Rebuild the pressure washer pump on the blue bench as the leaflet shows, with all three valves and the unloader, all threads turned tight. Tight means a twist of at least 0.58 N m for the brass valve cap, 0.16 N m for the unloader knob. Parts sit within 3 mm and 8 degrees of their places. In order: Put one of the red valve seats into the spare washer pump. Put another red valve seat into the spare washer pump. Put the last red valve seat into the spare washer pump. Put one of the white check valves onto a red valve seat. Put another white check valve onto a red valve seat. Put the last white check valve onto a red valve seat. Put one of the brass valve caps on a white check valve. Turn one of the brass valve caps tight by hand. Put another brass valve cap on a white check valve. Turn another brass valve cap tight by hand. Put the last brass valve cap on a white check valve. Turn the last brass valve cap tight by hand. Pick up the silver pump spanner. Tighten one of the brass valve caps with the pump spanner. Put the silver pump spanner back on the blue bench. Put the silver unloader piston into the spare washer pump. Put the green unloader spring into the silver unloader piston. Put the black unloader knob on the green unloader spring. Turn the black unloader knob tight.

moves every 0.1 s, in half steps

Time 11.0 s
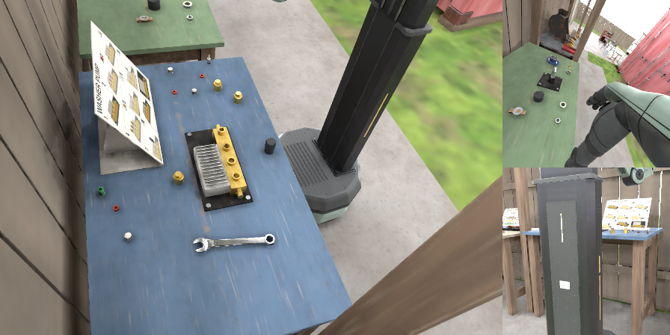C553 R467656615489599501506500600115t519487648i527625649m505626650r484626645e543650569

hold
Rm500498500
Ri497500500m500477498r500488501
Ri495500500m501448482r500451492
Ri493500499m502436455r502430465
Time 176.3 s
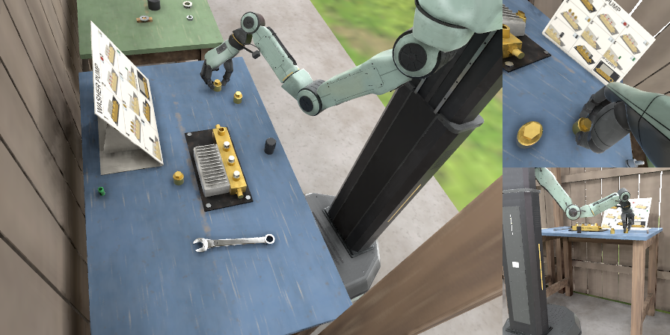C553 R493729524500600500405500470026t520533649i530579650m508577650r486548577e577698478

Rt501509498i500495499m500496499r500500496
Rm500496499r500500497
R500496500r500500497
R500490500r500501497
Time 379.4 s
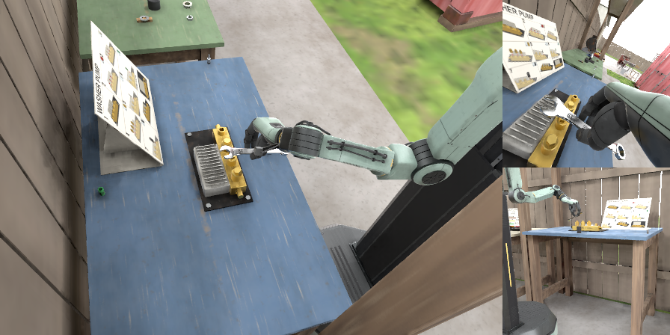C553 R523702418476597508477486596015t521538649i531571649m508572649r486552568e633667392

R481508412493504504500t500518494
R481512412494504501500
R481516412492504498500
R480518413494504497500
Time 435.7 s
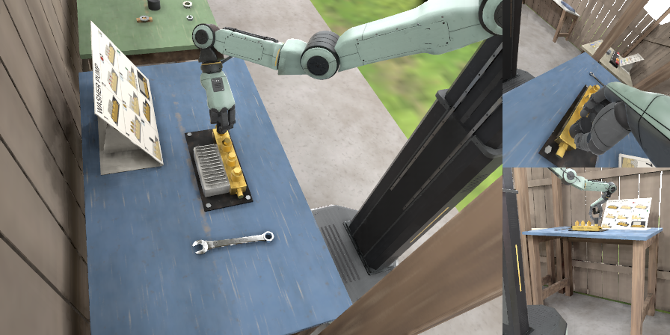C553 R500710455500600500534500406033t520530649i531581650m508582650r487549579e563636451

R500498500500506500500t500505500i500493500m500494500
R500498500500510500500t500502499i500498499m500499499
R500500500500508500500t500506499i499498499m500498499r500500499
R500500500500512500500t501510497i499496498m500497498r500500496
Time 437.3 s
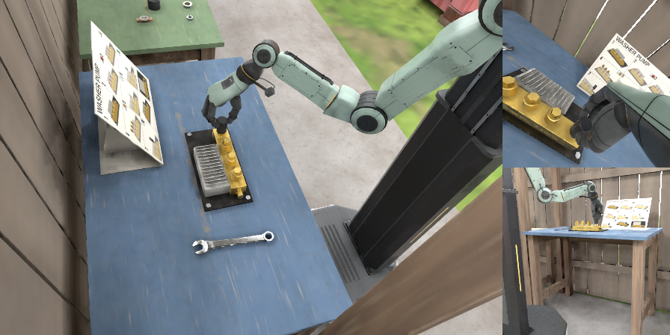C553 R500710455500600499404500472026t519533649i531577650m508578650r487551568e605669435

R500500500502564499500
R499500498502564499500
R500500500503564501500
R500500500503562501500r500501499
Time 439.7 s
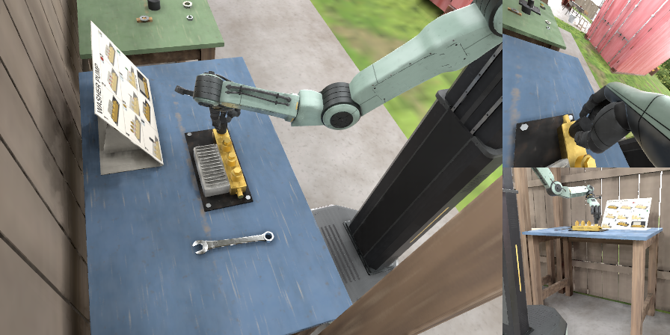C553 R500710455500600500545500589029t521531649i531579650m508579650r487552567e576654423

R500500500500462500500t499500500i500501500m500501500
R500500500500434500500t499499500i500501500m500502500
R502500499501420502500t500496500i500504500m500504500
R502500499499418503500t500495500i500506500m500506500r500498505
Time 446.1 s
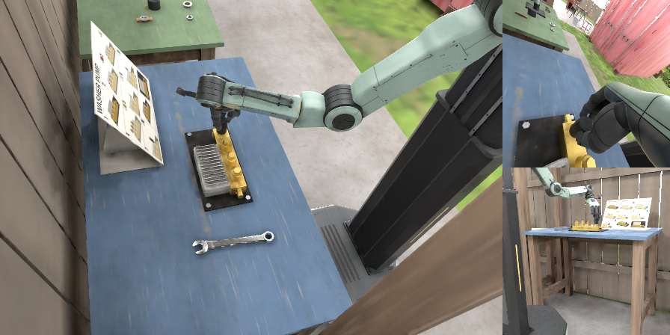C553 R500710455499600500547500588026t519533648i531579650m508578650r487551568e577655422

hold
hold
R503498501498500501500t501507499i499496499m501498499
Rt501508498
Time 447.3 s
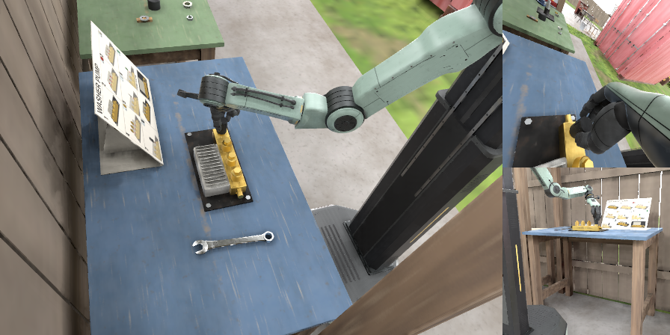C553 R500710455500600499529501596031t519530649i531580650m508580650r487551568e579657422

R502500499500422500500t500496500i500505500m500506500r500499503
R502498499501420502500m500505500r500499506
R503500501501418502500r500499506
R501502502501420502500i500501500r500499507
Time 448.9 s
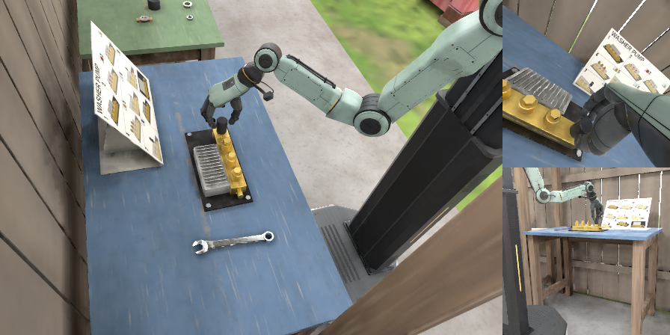C553 R500710455500600501402500481040t519527649i531585650m508586650r487548579e607669433

R500500500497432499500
R500500500499430498500
R498498501499426498500
R500498500499420498500
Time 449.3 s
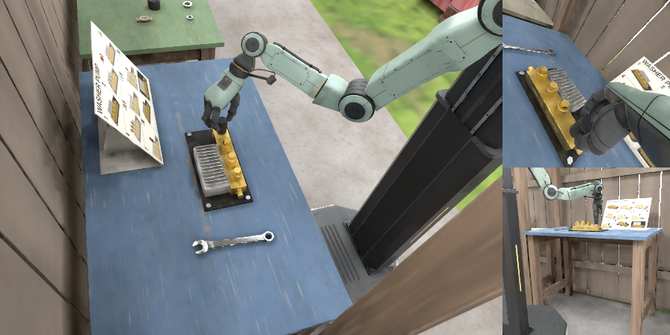C553 R500710455500600501431501428040t519527649i531585650m508586650r487548579e596664441

R500498500499418498500
R500500500498420496500
R500498500498420496500
R500498500499422498500
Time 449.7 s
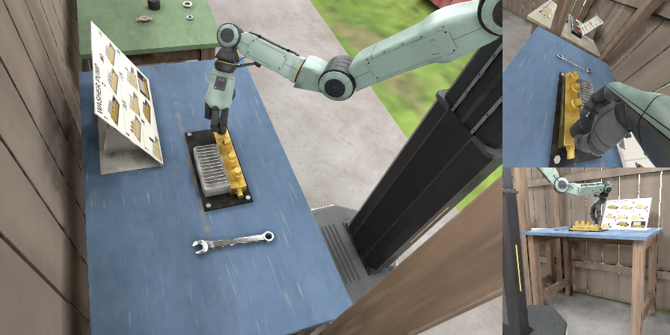C553 R500710455499600500485500401040t519527649i531585650m508586650r487548579e579652449

R499498498499426498500
R499498498499430498500
R500496500500438500500t500502500i500498500m500499500
R502496499502466499500t500506500i500495500m500495500
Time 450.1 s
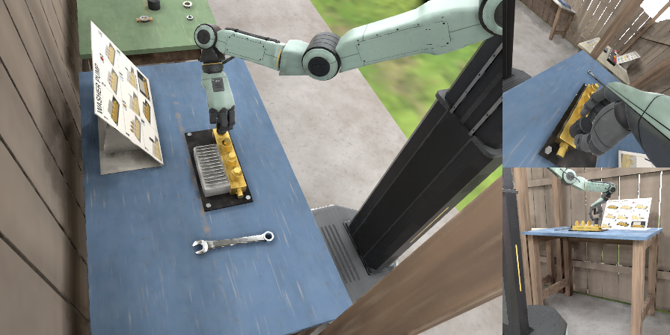C553 R500710455499600500533500406038t519528649i531584650m508585650r487548579e564637451

R502498499501494497500
R500498500502506499500t500505500i500495500m500495500
R500498500500508500500t500499500i500495500m500495500
R501500497500508500500t500499500
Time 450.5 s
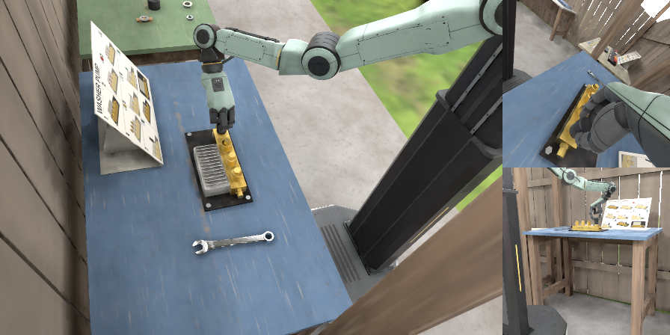C553 R500710455500600500530500405030t519530649i531578650m508579650r487548579e564637451

R500500500500512500500t501506499i500499500m500500499
R500502500500536500500t501512498i499498499m500498499r500500497
R500502500500560500500t502515496i499496498m500496498r500500496
R502500499500570500500t501513497i499495498
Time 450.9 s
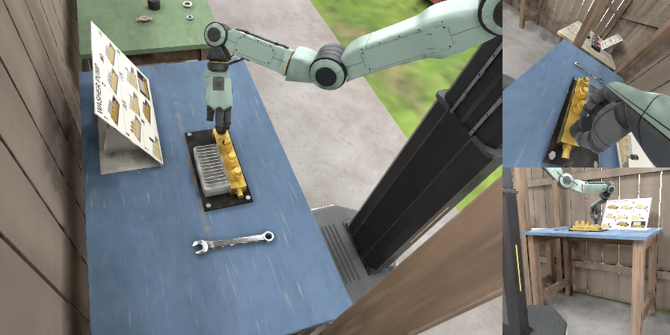C553 R500710456500600501498501400026t519533648i531578650m508579649r487548576e571645450

R502500499500576500500t502513497i499493498m500495498r500500497
R501500497500580500500r500500497
R501500497499582503500r500500497
R502500499499584503500r500501497
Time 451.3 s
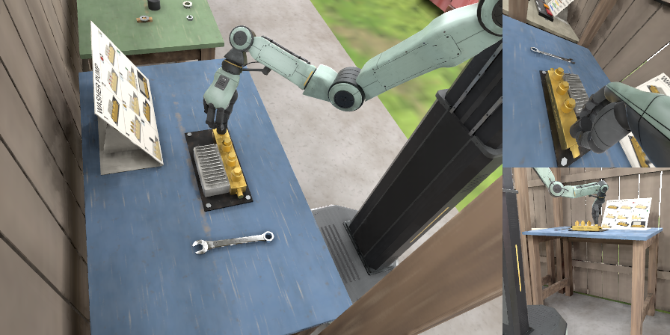C553 R500710455501600500442500419026t518533649i531578649m508578649r487549572e588658445

R500500500501584502500r500501497
R499500498501578502500
R499500498501574502500r500501497
R499500498500574500500
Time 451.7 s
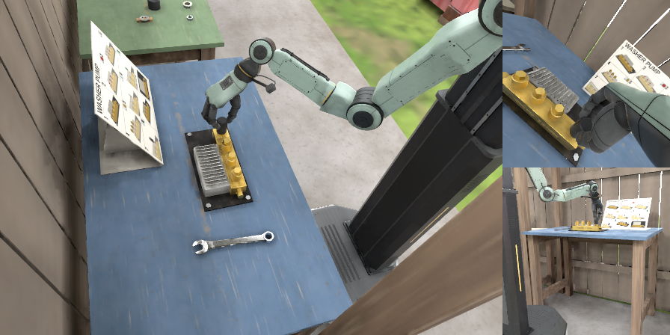C553 R500710455501600500406501465026t518533649i531578649m508578649r487550569e602667437

R500500500501568502500
R500500500501564502500r500502499
R499500498501562502500
R500500500503562501500
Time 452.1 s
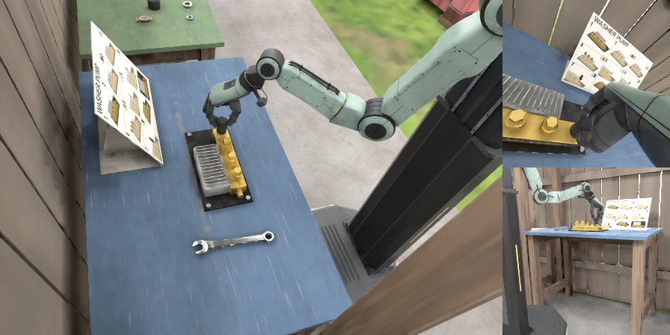C553 R500710455500600499401500514026t518533649i531578649m508578649r487552567e610671430

R500500500502564499500
R500500500500564500500
R500500500503562501500
R500500500502564499500
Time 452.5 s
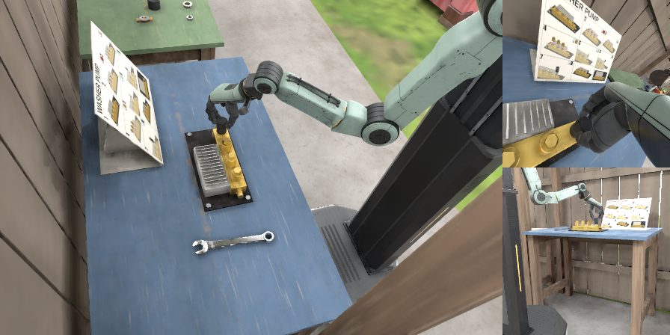C553 R500710455500600499419500558026t519533649i531578650m508578649r487552567e611671426

R500500500502564499500
R500500500502566499500
R500500500500570500500
R500500500500572500500
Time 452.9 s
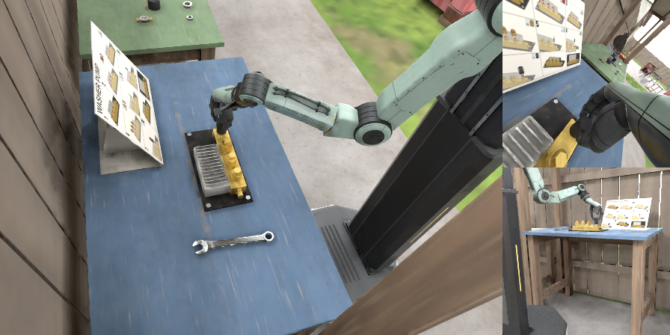C553 R500710455499600499459500591026t519533649i531578650m508578649r487552567e603669424

R500500500501576497500
R500500500501580497500
R500500500499582498500
R500500500500580500500
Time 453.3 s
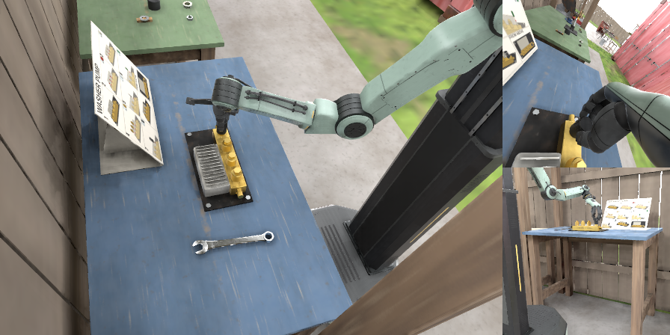C553 R500710455499600500518501598026t519533649i531578650m508578649r487552567e587662422

R500500500500578500500
R500498500499558498500
hold
R503498501499504498500
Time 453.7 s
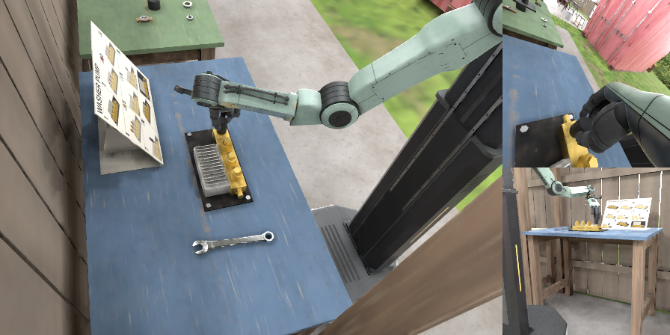C553 R500710455500600500550500587026t519533649i531578650m508578649r487552567e575654423

R503498501500500500500
hold
Rm500496499
R500500500500498500500t501506499i499497500m500498500
R500500500500494500500t500499500i500501500m500500499
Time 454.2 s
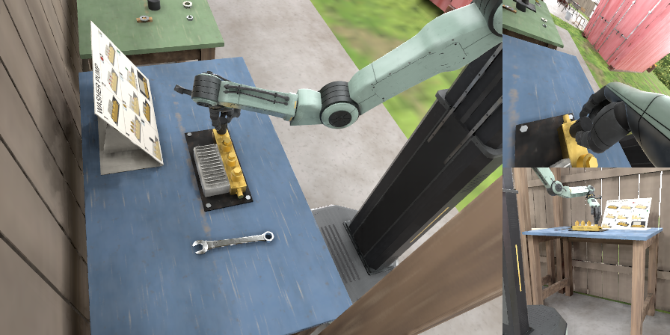C553 R500710455500600500549500587027t519532649i531578650m508579649r487552567e575653423

R502500499500492500500m500500499
R500500500500492500500t500499500m500501500
R500500500500472500500i500501500m500501500
R500500500500444500500t500499500i500502500m500502500
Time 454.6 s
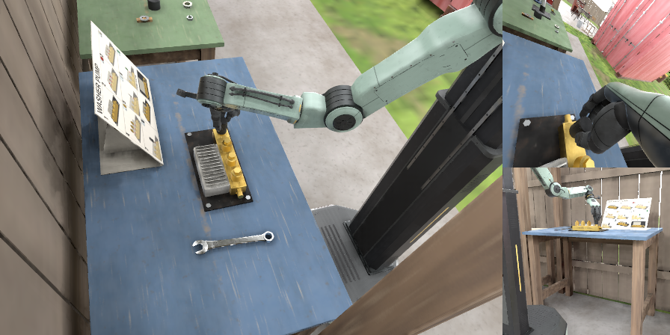C553 R500710455500600500539500592030t520531649i531579650m508580649r487552567e578656422

R502500499500426500500t500495500i500505500m500506500r500499501
R502498499501420502500i500505500m500506501r500498506
R501500502501418502500t500497500m500504501r500497508
R501502502501418502500r500497508
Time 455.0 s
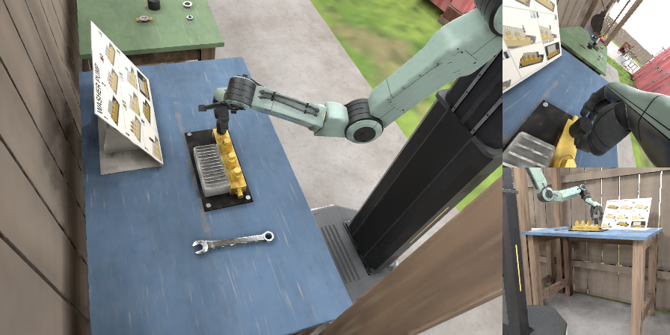C553 R500710455501600500473500596040t520526649i531585650m508586650r487549574e595666422

R500502500499424503500r500499506
R500500500498428501500r500500504
R500498500499430503500
R500500500499434503500
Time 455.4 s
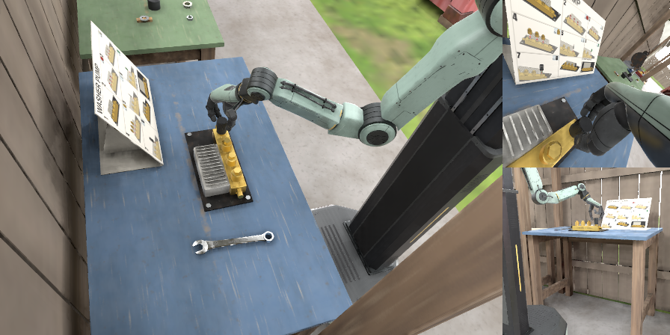C553 R500710455501600500431500572040t520526649i531585650m508586650r487549579e607670425

R500500500498438501500
R498500501498438501500
R498500501498438501500i499500500
R500500500498440501500
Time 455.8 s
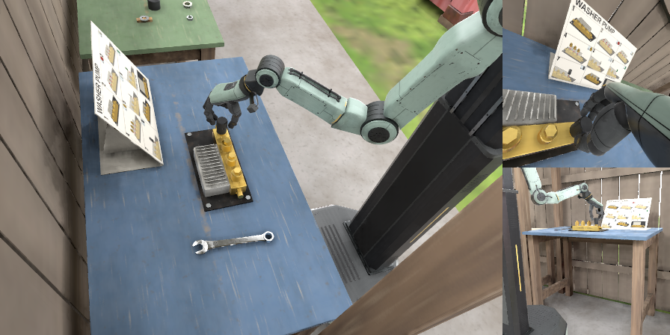C553 R500710455501600500404501527040t520526649i531585650m508586650r487549579e611671428

R500500500498440501500
R500500500498438501500
R498500501498436501500
R498500501498436501500
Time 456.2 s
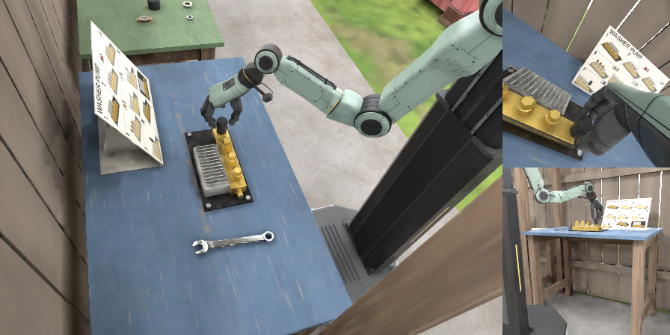C553 R500710455500600501402500479040t520526649i530585650m508586650r487549579e607670433

R500500500497434499500
R500498500497430499500
R498498501497426499500
R498500501499422498500
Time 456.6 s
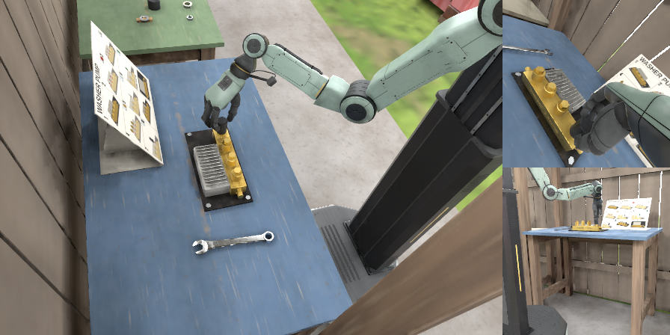C553 R500711455500600501428500431040t520526649i530585650m508586650r487549579e597664440

R498500501499420498500
R500498500499418498500
R500496500499418498500
R500498500499420498500
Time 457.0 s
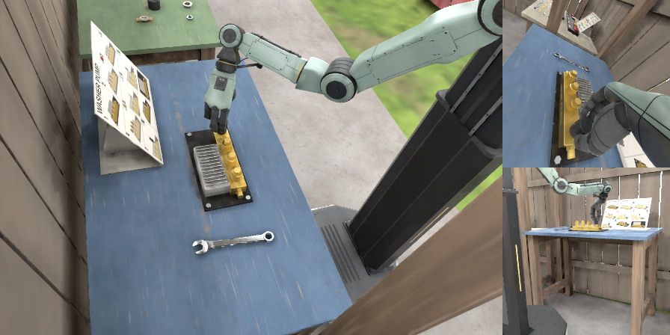C553 R500711455499600501481500402040t520526649i530585650m508586650r487549579e581653448

R500498500499426498500
R500496500501430497500
R502496499501434497500t500501500
R501498497501456497500t500505500i500497500m500496500
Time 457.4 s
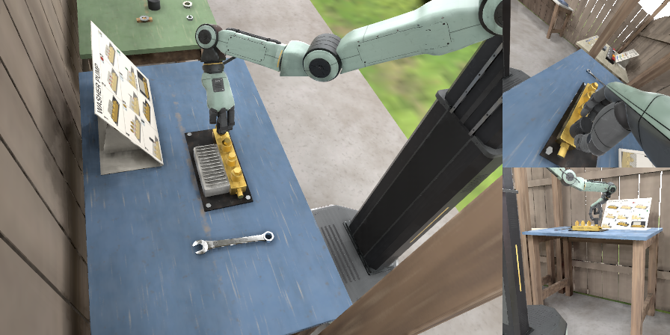C553 R500711455499600500528500404040t520526649i530585650m508586650r487549579e565638451

R499498498501486497500t500506500i500496500m500495500
R500498500500504500500t500505500i500496500m500495500
R503498501500508500500t499500500i500496500m500495500
R502500499500508500500i500496500m500495500
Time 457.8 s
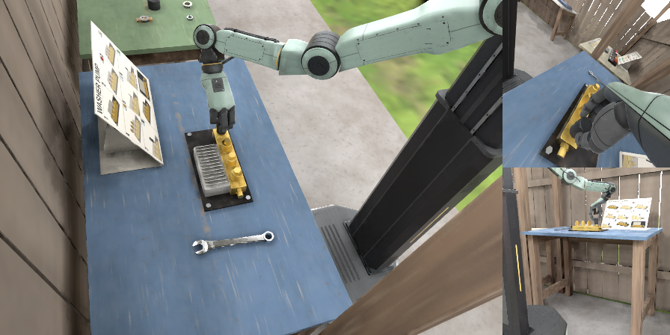C553 R500710455500600500531500405031t519530649i530580650m508579650r487549579e564637451

R499500498500510500500t500499500i500496500m500499500
R500500500500528500500t501505499i500501500m500499499
R500500500500552500500t501508499i500500499m500498499r500500497
R500500500500564500500t501509498i500499499
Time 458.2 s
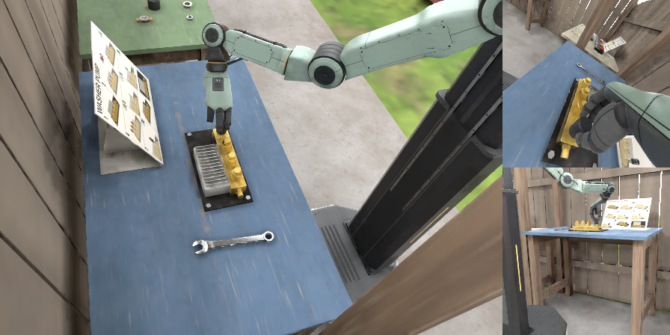C553 R500710455500600500510500400029t519531649i530579650m508578649r487549579e570643450

R503500501500572500500t501508498i500497499m500497499r500500496
R504500498500580500500t502509498m500496499r500500497
R504500498498582501500t502509498i499496499m499495498r500500497
R502500499499582503500t503511498i499496499r500500497
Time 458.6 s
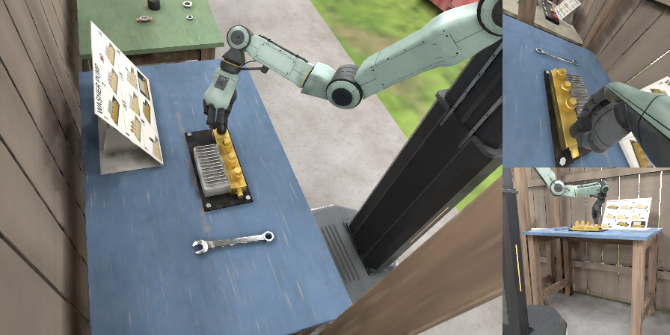C553 R500710455501600500447500415027t518533648i530579649m508578649r487549574e586657446

R502500499501582502500t503512497i499496499m500494498r500501497
R501500497500580500500m500495498r500501497
R501500497500578500500i500495499m500494498r500501497
R501500497501574502500r500501497
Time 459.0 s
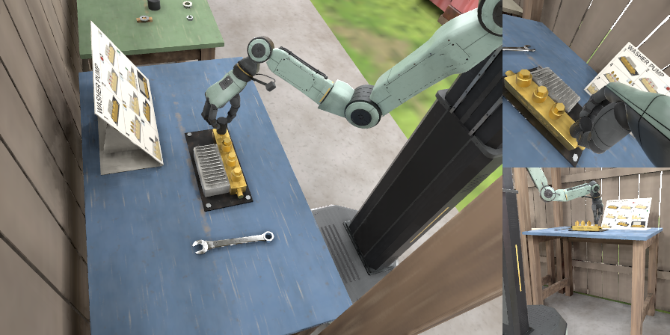C553 R500710456501600499411501454026t518533648i530579649m508578649r487550570e601667438

R501500497501570502500
R501500497503566501500
R501500497503564501500i499495499r500501499
R501500497500562500500
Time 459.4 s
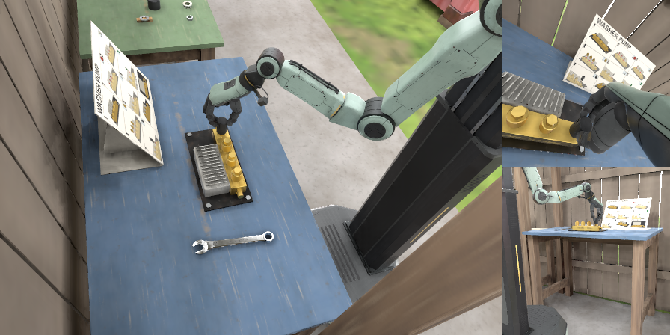C553 R500710456500600500400500504026t518533648i531579649m508578649r487551568e610670431

R499500498500562500500
R499500498502562499500
R499500498502562499500
R499500498502564499500
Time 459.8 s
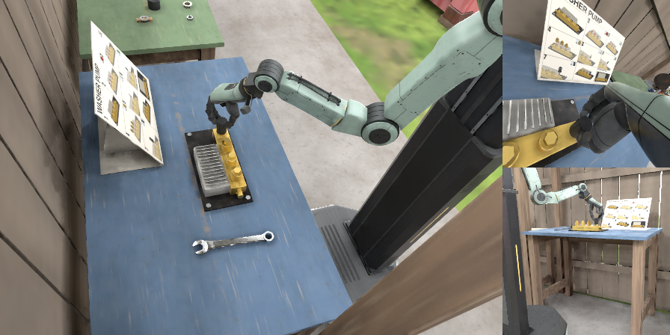C553 R500711455500600499416501554026t518533648i531579649m508578649r487551567e611671427

R499500498502564499500
R499500498502566499500
R499500498502570499500
R499500498502572499500
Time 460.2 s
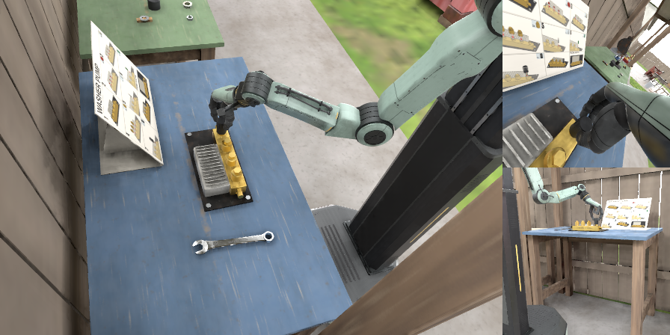C553 R500711455499600499454500589026t519533648i531579649m508578649r487551567e604669424

R499500498501574497500
R497500499501578497500
R497500499501582497500
R497500499501582497500
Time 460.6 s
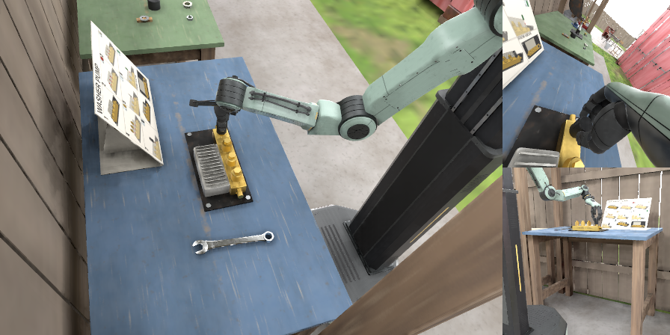C553 R500711455499600500504500600026t519533648i531578649m508578649r487551567e589663422

R498500501501580497500
R500498500499570498500t504512498
R500498500499540498500
hold
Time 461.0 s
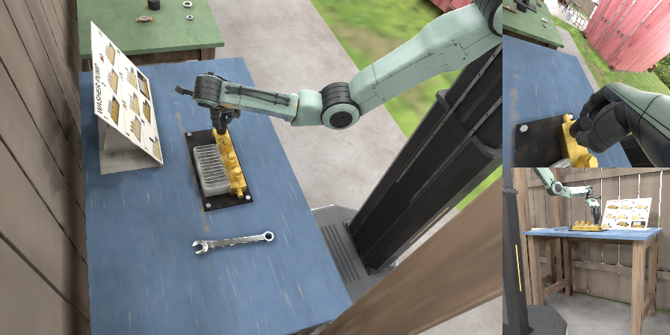C553 R500711455499600500550500587026t519533649i531579650m508578649r487551567e575654423

hold
hold
R498500501500498500500t501508498i499496499m500496499
R498500501500494500500t500502500i500499500m500499500
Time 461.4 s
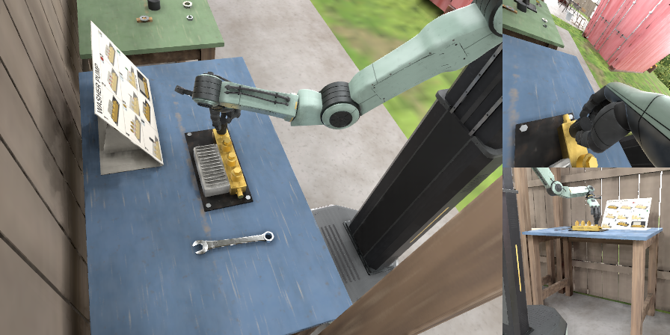C553 R500711455500600500549500587026t519533649i531579650m508578649r487551567e575654423

R500500500500492500500t500499500i500501500m500501500
R500500500500486500500
R498500501500462500500t500499500i500501500m500501500
R500500500500434500500i500501500m500501500
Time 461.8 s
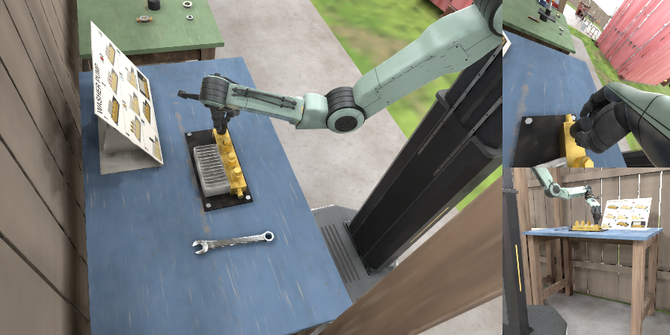C553 R500711455500600499528501596030t520531649i531580650m508580650r487551567e579657422

R502500499500422500500t500496500i500504500m500504500
R502500499500420500500t500494500i500505500m500506500r500498504
R501502502501418502500t500496500r500497507
R501502502501420502500r500497508
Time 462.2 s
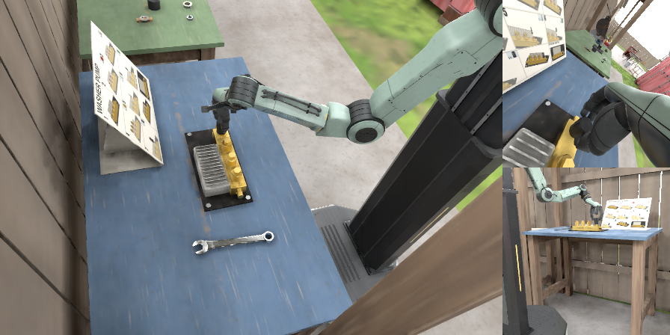C553 R500710455501600500474501597040t520526649i531585650m508585650r487549571e596666423

R502500499501426502500r500499507
R500500500499430503500r500500505
R500502500498432501500
R500500500498436501500r500500502
